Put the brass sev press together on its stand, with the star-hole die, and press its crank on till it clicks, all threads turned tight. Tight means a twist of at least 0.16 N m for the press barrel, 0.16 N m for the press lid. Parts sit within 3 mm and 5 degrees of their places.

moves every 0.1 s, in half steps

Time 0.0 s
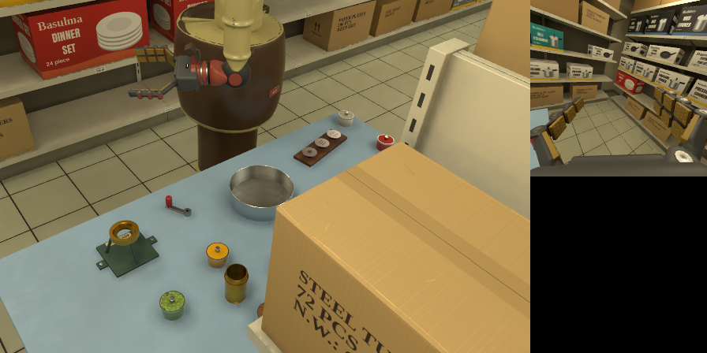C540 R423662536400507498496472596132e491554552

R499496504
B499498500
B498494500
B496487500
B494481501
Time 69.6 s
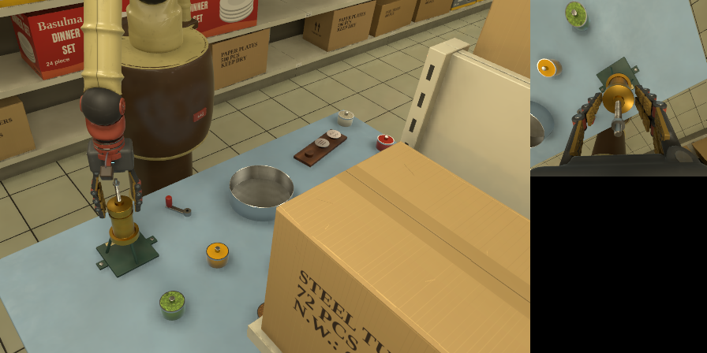C540 R429705454500600500402500479068e428550514

R501496503500452500500
R500498504500420500500
R501496503500400500500
R499496504500390500500
R499496504500388500500
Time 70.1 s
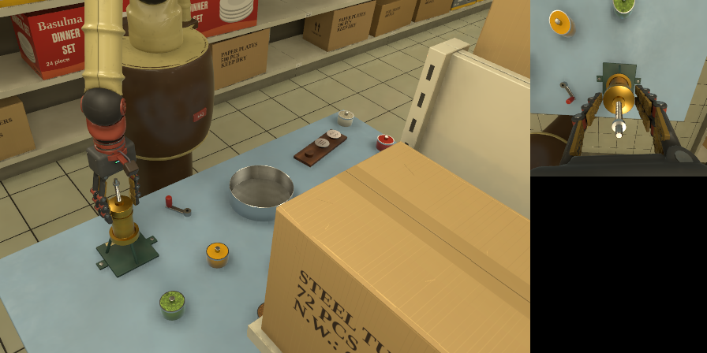C540 R429705454500600500440500420068e428550514

R499496504500386500500
R499496502500386500500
R499496504500386500500
R499496504500388500500
R499496504500388500500
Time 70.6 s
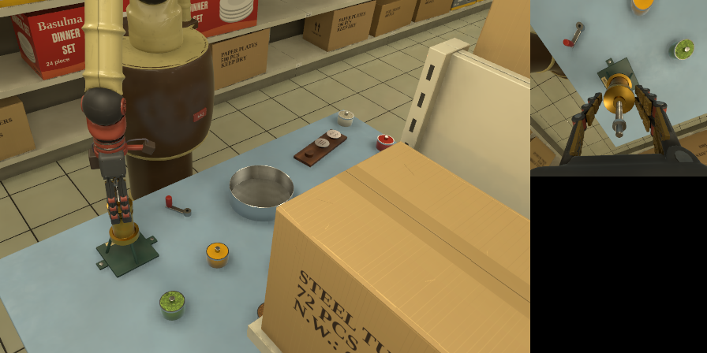C540 R429705455499600500538500407068e428550514

R499496502500386500500
R499496502501386498500
R499496502501388498500
R497498503500388500500
R499498504500386500500
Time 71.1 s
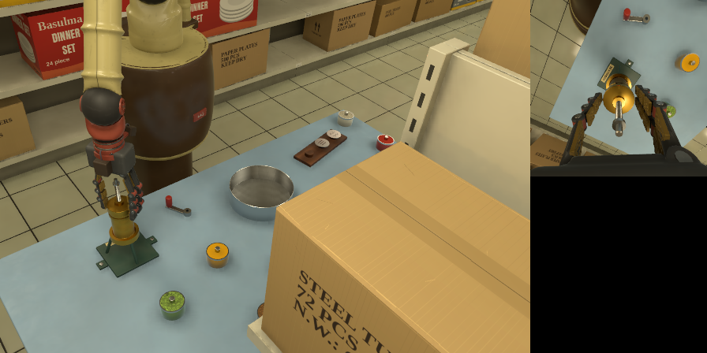C540 R428705455500600500599500485068e428550514

R499496502500386500500
R499496502498388499500
R499496502498388499500
R500496504500386500500
R501496503500386500500
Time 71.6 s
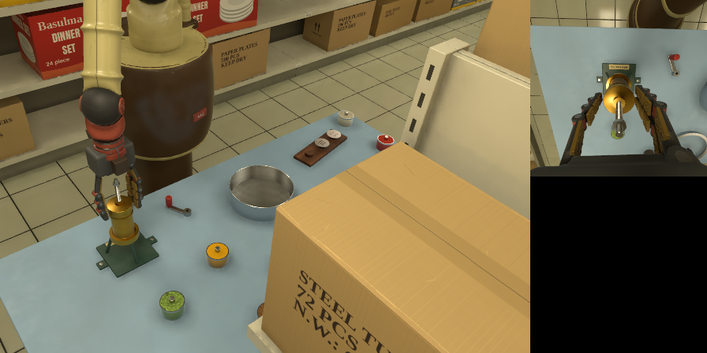C540 R428705454500600500563500577068e428550514

R499496502500388500500
R499496502500388500500
R499496504500386500500
R500498504498386499500
R500498504498388499500
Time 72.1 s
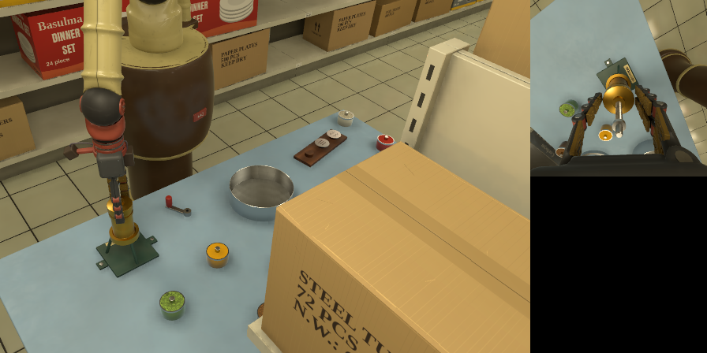C540 R428705454500600500476500597068e428550514

R500496504500388500500
R499496502500388500500
R499496502500396500485
R499498504500422500500
R500496504500452500500
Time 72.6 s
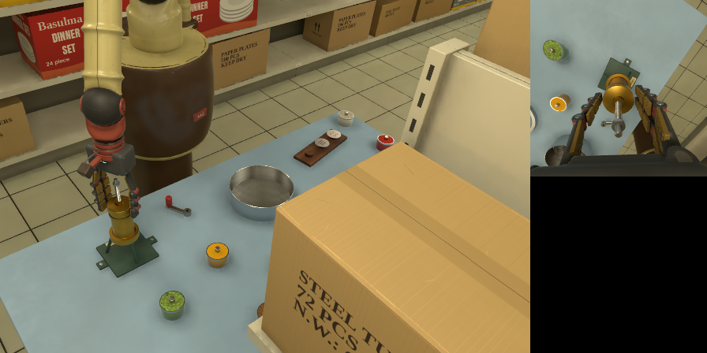C540 R429705454500600500404500530068e428550514

R500496504500476500500
hold
hold
hold
hold
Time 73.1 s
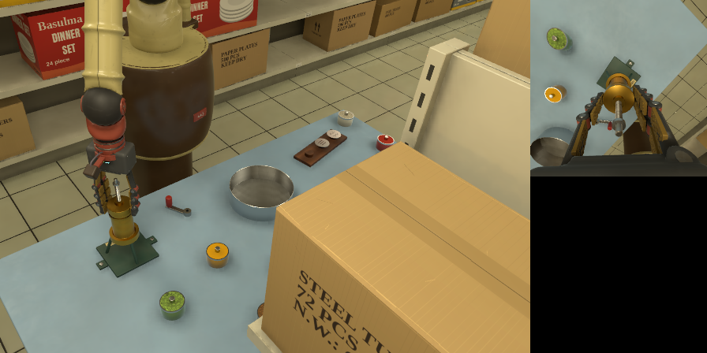C540 R429705454500600500402500519058e428550514

R499498504500502500493
R499498504500500500504
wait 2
R499498504500510500500
R499498504500526500500
R499498504500554500500
